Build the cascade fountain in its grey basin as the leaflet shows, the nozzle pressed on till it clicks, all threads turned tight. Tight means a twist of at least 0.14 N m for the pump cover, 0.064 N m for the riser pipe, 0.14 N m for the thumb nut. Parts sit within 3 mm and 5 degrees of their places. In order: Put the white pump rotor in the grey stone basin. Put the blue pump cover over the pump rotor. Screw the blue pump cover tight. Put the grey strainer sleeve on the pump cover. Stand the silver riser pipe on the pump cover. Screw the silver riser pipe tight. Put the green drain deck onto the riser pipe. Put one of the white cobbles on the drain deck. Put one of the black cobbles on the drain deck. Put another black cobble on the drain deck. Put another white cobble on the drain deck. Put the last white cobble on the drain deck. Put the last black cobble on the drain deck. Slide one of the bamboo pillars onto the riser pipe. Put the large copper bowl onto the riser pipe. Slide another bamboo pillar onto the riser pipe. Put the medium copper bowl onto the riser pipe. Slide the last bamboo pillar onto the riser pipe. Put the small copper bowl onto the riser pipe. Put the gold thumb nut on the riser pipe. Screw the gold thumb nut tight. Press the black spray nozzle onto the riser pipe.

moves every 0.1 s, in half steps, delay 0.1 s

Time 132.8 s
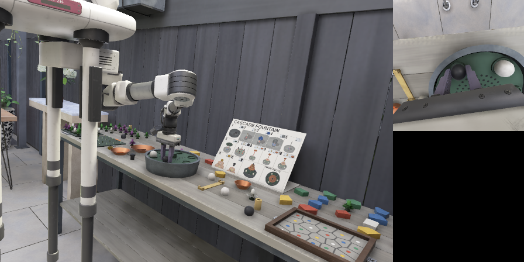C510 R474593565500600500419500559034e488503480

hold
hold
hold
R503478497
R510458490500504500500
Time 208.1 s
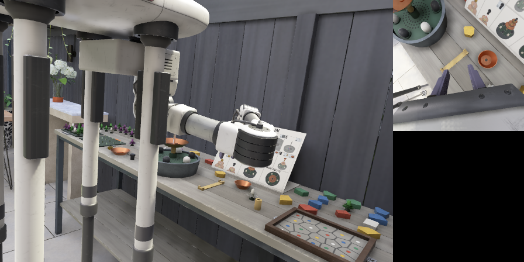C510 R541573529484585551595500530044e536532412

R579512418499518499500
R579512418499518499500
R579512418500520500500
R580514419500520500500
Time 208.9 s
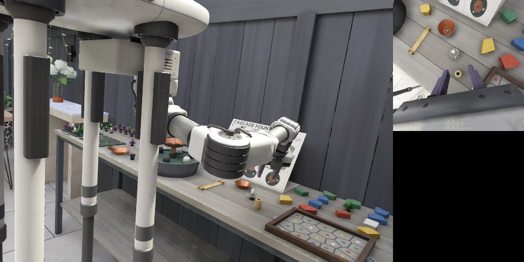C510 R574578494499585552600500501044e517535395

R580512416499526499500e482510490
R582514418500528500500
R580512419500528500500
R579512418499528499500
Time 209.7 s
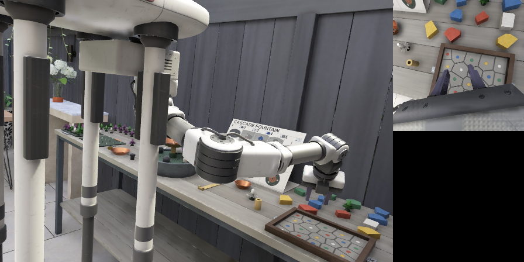C510 R605583462518586548594500465044e513537393

R580514419499528499500
R579514418499528499500
R579512418499528499500
R580512416500530500500
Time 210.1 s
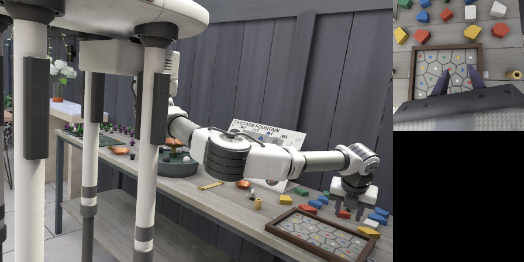C510 R624586442528586543583500445044e518536396

R580512419500530500500
R580514419499528499500
R577516422497526500500
R572522427497526500500
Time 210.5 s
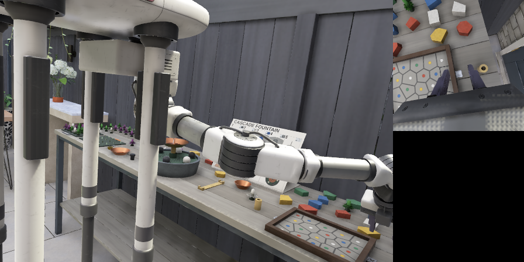C510 R640589425536586536570500429044e527536403

R553528448499520499500
R531532469499512499500
R516522487
hold
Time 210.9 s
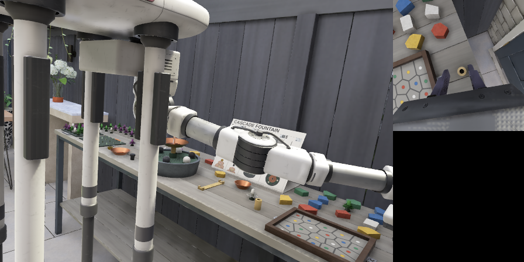C510 R650595416540586531561500421044e537536413

hold
hold
hold
R501514499
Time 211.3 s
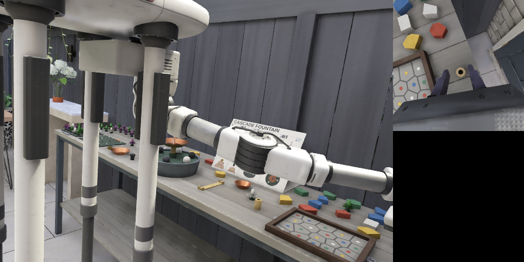C510 R650595415540586531561500421044e538537415

R504528499
R504538499
R504538499
R501536499
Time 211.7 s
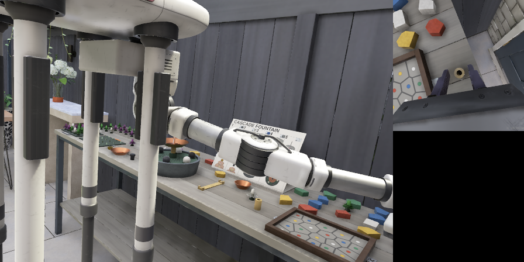C510 R651601415540586531561500421044e540539417

R501530501
R500518500
R500508500
hold
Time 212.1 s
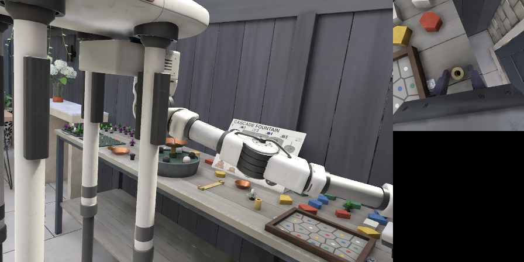C510 R651606415540586531561500421044e541541420

R500500500500500500460
R500500500500500500460
R500500500500500500460
R500500500500500500460
hold
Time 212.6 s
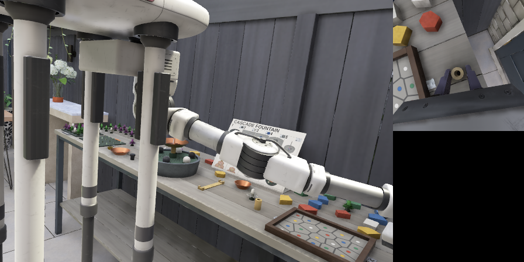C510 R651607415540586531561500421027e541541421

hold
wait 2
R496478504
R490454513500496500500
R470444529500492500500
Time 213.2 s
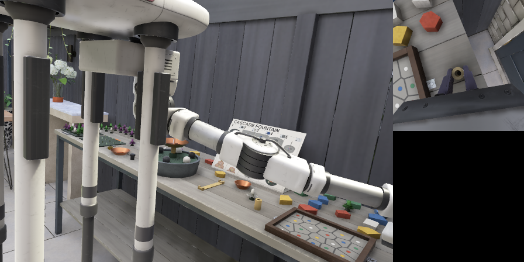C510 R651605416540586531561500421024e540541419

R450448549500486500500
R433460566501484501500
R426466575501480501500
R421472580501478501500
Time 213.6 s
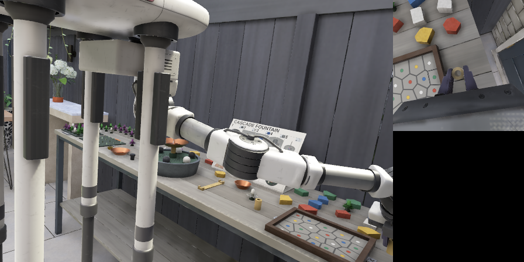C510 R642595424537587533567499426024e529538405

R421474580501478501500
R423474581501480501500
R423474581501480501500
R421474580501478501500
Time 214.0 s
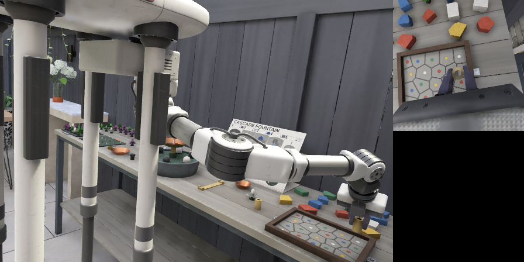C510 R625589441532587538577499437024e519536396

R421474580501478501500
R423472581501478501500
R423472581500478500500
R424472580500478500500
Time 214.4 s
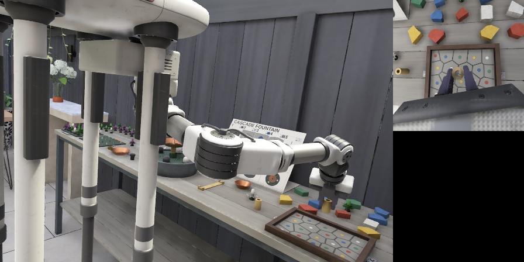C510 R609583457526587543586500449024e513534392

R424474580501480501500
R423474581501480501500
R421474580501478501500
R423472578500478500500e506494503
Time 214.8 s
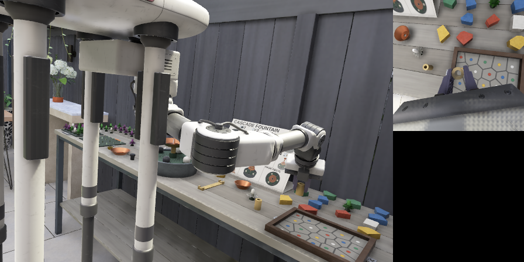C510 R595578472520587546592500460024e511531390

R423472578500480500500
R424474580501480501500
R423474578501478501500
R423474578500478500500
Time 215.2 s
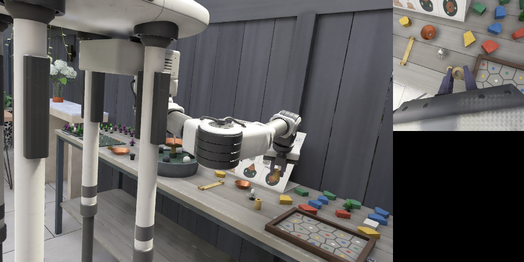C510 R577572490512587549597500476024e513529391

R423472578500480500500
R423472578501480501500
R424474577501480501500
R448482553500486500500
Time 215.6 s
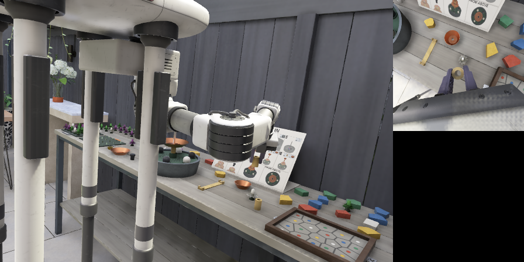C510 R563567505506587550599499489024e520525395

R477494522
hold
R501500499
hold
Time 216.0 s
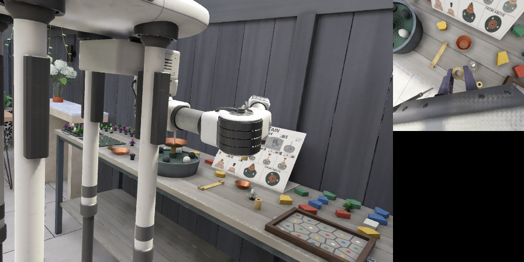C510 R554564513502587550600499497024e524523399

hold
R470490532500492500500
R438478563500482500500
R421472580500478500500
